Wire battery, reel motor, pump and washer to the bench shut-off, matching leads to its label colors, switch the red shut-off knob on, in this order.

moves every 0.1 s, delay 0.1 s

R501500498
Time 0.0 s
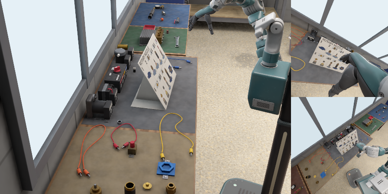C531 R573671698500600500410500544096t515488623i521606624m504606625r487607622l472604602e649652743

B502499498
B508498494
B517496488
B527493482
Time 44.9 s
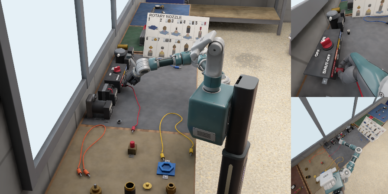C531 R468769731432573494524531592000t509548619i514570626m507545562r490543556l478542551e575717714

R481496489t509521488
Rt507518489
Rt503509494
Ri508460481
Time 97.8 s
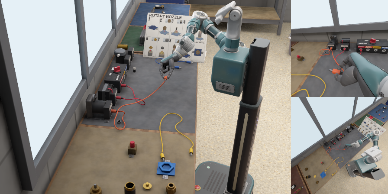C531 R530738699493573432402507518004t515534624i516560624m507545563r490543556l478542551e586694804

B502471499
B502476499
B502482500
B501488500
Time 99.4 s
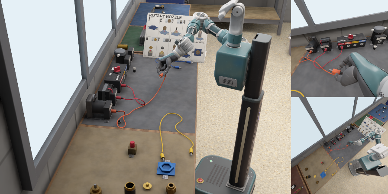C531 R523748723474573436414513549004t515534624i516560624m507545563r490543556l478542551e588702817

R464528525496542496500t502521492i503480492e471529479
R462528524495542497500t503524490i504477490
R461526523495541498500t504526489i505475489
R459524522495541499500e476561468
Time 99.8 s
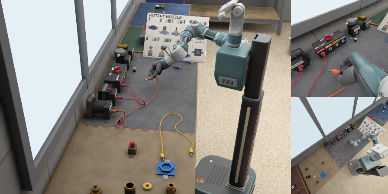C531 R507759734448572454454522586003t515535624i516559624m507545563r490543556l478542551e577712808

R457522520495539499500e477556464
R459522517495532499500
R461512513497522501500
R471508508498512501500
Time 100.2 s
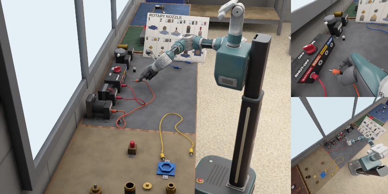C531 R489769743432570480502529596002t515535624i516559624m507545563r490543556l478542551e568729795

R479503505
R490501502500501500500
R497500500t502519493i503482493
Rt502511497i502490497
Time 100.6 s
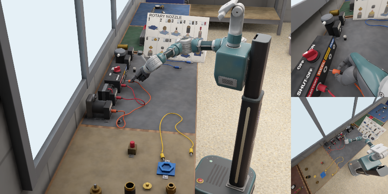C531 R480771746430570486513531594002t515535624i516559624m507545563r490543556l478542551e565731789

hold
hold
R497500500500502500500t501511496
R494500500500504500500
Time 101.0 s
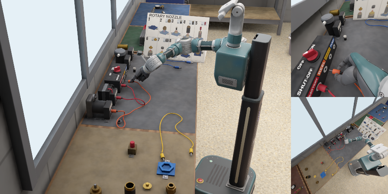C531 R480771746430570486513531594003t516534624i516560625m507545563r490543556l478542551e565731789

R492500500
R493500500
R494499500e498496497
R494499500
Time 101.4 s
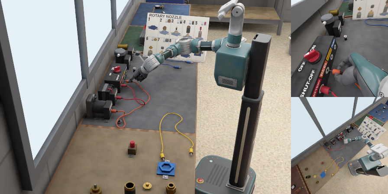C531 R478771747430570489516531594003t515534624i516560625m507545563r490543556l478542551e563731786

R493498499
R494498499500501500500
R496498499
Rt503513496i502486495
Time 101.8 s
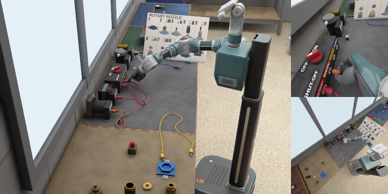C531 R475771747430570489516531594003t515534624i516560625m507545563r490543556l478542551e562730785

Rt504516494i503483493
Rt504519493i503480492
Rt505522491i504478490
R498499499t506533484i506468483r499500500
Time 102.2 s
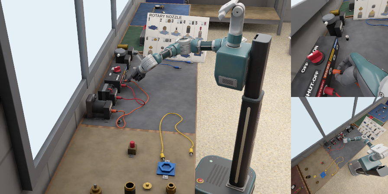C531 R474771747430570489517531593003t515535623i516560625m507545563r490543556l478542551e562730784

R496499499t507535482i507467481
R495498499t507536482i507466481
R493499499
R493499499500501500500
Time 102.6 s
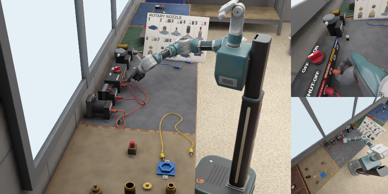C531 R474770747430570489517531593001t514536623i516559624m507545563r490543556l478542551e562730784

R493499499
R494499499
R492499499i507465480
R491499499500501500500
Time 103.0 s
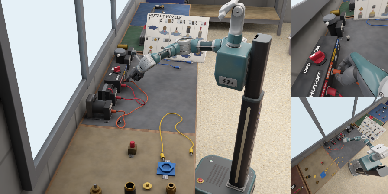C531 R472770747430571490518531593001t513536623i516560625m507545563r489543556l478542551e561730782

R490499499
R489499499500501501500t508535482
hold
hold
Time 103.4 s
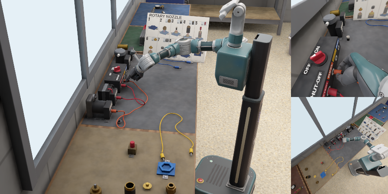C531 R472770747431572491520531593001t511537623i516560624m507545563r489543556l478542551e561729781

hold
R489499497500500501500
R487498496500501501500
R487498495
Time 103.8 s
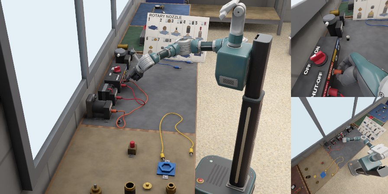C531 R472770747431572492521531593000t510537623i516560624m507545563r489543556l478542551e560729780

hold
hold
hold
R487499496500500501500
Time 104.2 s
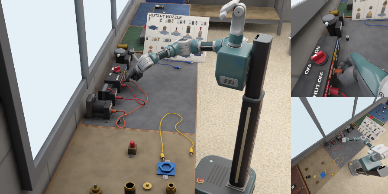C531 R471770747431572493523531592000t509540622i515563625m507545563r489543556l478542551e560729778

R485498495
R485498495500500502500
Rt510528484
hold
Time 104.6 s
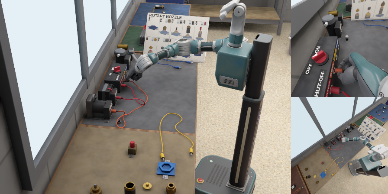C531 R471769746432573495526530592000t509543621i515566625m507545563r489543556l478542551e559729776

hold
R487498494
R486498491
R486498491
R487498492t510524486i509456479
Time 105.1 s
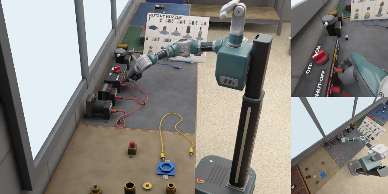C531 R470769745432573496526530592000t509545620i514568625m507545563r489543556l478542551e558729774

Rt510523487
hold
hold
R500502503500493504500t505511495i504474493e507499521
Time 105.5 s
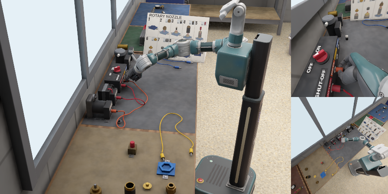C531 R470769745432573496527530592000t509548619i514571625m507545563r489543556l478542551e558729774

R510506509500489505500t500499500i500499500
R510506509t499500499i500501500
R507504504499495502500
R509502501500498502500
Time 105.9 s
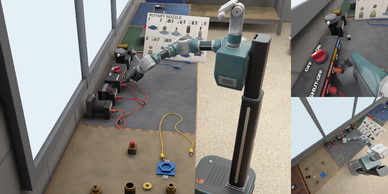C531 R472771746429570489516531594001t511541621i514570625m507545563r489543556l478542551e561729782

R513502501501498503500t498505498e507511511
R514504501501499504500t497507497i500498500e507515509
R512506500501499503500t496509496i500497500e507516507
R508505501t496510496i500496500
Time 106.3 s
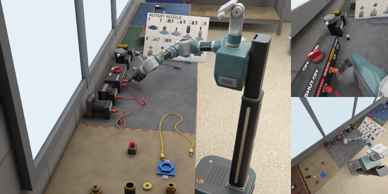C531 R475771746426567488513531594001t510542621i514570625m507545563r489543556l478542551e563732786

R504503501500500501500t497510496i500496500
R504502501t496511495
Rt496511494
Rt495512494
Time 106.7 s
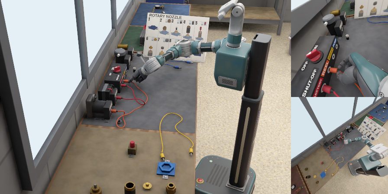C531 R476772746425565488512532594000t512542621i515566626m507545563r489543556l478542551e564735787

Rt503493503i501494500m500499512r501497510l501497509
R504502502t503491504e502507500
Rt503491503i501494500e501507499
Ri500494500
Ri500495500
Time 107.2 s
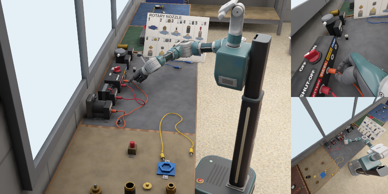C531 R477772747426566488513531594002t514535624i516560626m507544574r490540565l479539559e565736787

Ri500494500
Ri501494500
Rt500501500i500496499
Rt501510497i502489495m500500499r500500499l500500499
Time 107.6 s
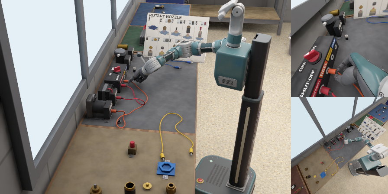C531 R477772747426566488513531594002t515533624i516555626m507544574r490540566l479539560e565736787

Rt503524492i505477489m500500497r500500497l501500497
Rt502521493i504480491
Rt502519494i503482492m500500497r500500497
Rt502521492i504478490m500500497r500500497l501500497
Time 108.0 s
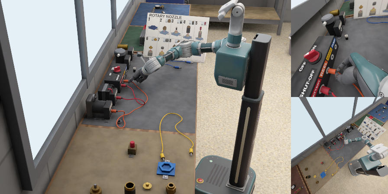C531 R477772747426566488513531594000t515536624i516553625m507544572r491540563l479539558e565736787

Rt502517494i503481492m500500497e501506498
R499499499t502521491i502477489m500500497r500500497
Rt503525489i504473486m500500497r499500497l500500498
R499499499t503529487i505470484m500500497l500500498
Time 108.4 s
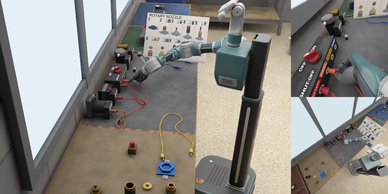C531 R477772747426566488513531594000t515537624i517553626m507544569r491540560l480539555e565738787

R498498499t505532484i507467481m500500497r499501498
R496498498t505535481i508464477m500500497l500501498
R493497498t506537480i509462476m500500497r500501499
R490497497m500501498r500501499
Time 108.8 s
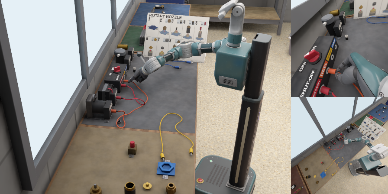C531 R477772747426566488513531594000t514538623i516553625m507544565r490540558l479539553e565738787

R488497497r500501499l500501499
R487497497
R486497498
R486497498i509459475r500502499l500501499
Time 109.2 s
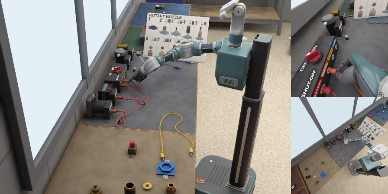C531 R476772747426567489514531594000t513539623i516555626m507545563r490541557l478541551e564738785

hold
hold
hold
R494498500
R499499500
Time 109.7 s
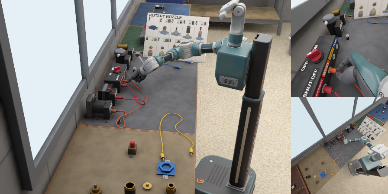C531 R475772746427567489514531594000t513540623i516556626m507545563r490543556l478542550e564737784

R504500501
R507501501501500501500
R507501500
R506500499500500500500
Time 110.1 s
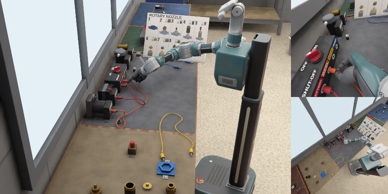C531 R476772747426566489513531594000t515539623i516555626m507545563r490543556l478542550e565738786

hold
hold
R504500500t504532483i508463478r500500501l500500501
Rt501515493i503482491m500499504r500499502l500500503
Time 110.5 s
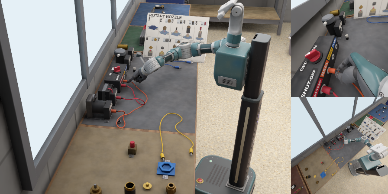C531 R476772747425566489514531594000t516539623i516554626m507545563r490543556l478542550e565738786

R504500500t500494500i500506499m500498508r500498505l501498507
R503499500t499487501i498516500m500499507r500497509l501498505
R503498499t497487500i494517499m499500506r500498507
R504497499t497488501i496512500m499500505l500500502
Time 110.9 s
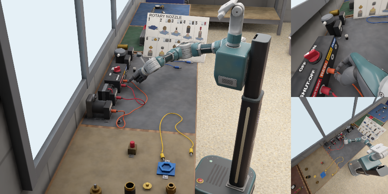C531 R476773747426566489514531594003t517533624i519558625m507543570r490541561l478540556e565739786

R508491501t499496500i498503499m500500502r500500502
R514481503501499499500i499499500m500500502l500500502
R524466502504496498500t500502500e504484516
R530456500507492497500e505475520
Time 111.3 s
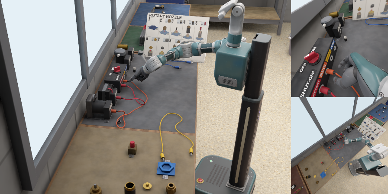C531 R480769747426566489513531594018t515524624i515569625m506543573r490540566l478540558e566738788

R533454494509488496500t500501500l501500501e505472519
R530460491510487496500e503473513
R523471490508490497500
R515481492505494498500
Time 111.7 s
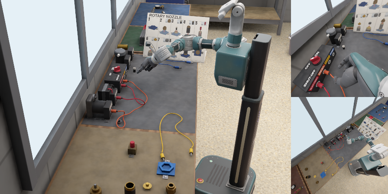C531 R492752746431571486501520598016t515525624i515569625m506543574r490540566l479539559e568727795

R507491495
hold
hold
hold
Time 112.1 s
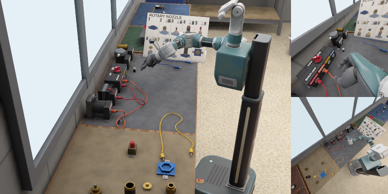C531 R496748745433572486496516599016t515525624i515569625m506543574r490540566l479540559e568724796

hold
B503502500
R501500499 B513505500
B526510500
B535513500
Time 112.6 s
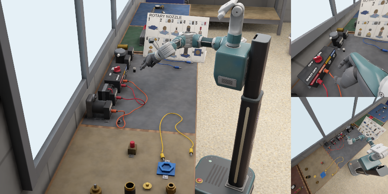C531 R494747745432572486496516599016t515525624i515569625m506543574r490540566l479540559e566724796

B537514501
B530511501
B517506500
hold
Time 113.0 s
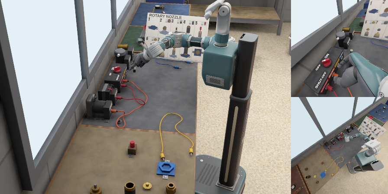C531 R477748747433573485496516599016t515525624i515569625m506543574r490540566l479540559e551724798

R505497498
hold
hold
hold
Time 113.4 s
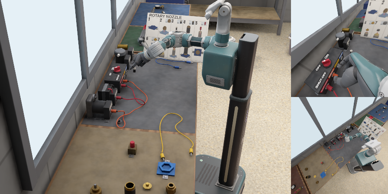C531 R479747746432572486496516599016t515525624i515569625m506543574r490540566l479540559e550724798

hold
hold
hold
R508502507500495500500
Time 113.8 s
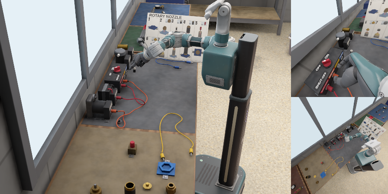C531 R479748747433572486496516599016t515525624i515569625m506543574r490540566l479540559e550724798

R516505516501489500500
R524506528501477500500
R528506532502465500500e565502564
R531506536502457501500e586501569
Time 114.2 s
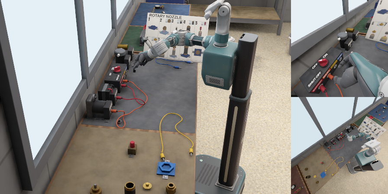C531 R485750754437573472475515596016t515525624i515569625m506543574r490540566l479540559e558726808

R533506536502455501500e594500558
R532506536502456501500e592499543
R531505534502457502500e584483530
R527504530500462502500e565474518
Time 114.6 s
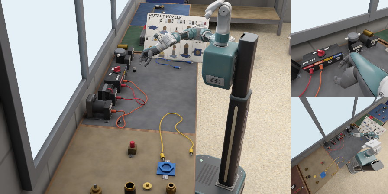C531 R498752767462574444425512565016t515525624i515569625m506543574r490540566l479540559e592726832

R523501528500469502500e548478510
R519502525500473502500e531492504
R519503524500473502500
R521504524500472502500
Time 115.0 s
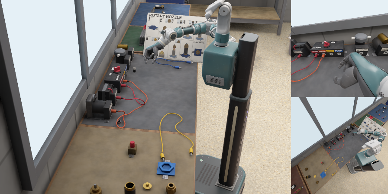C531 R508754778487573433404509528016t515525624i515569625m506543574r490540566l479540559e613718837

R522504524500471502500
R525505525500467502500
R529506528499461502500
R531507531499456503500
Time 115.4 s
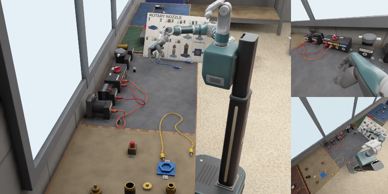C531 R518756789514573433401507487016t515525624i515569625m506543574r490540566l479540559e617723837

R532508531498454503500e470510496
R531510528498453502500e464507494
R530512525498452502500e459505492
R528514522499455502500e462506491
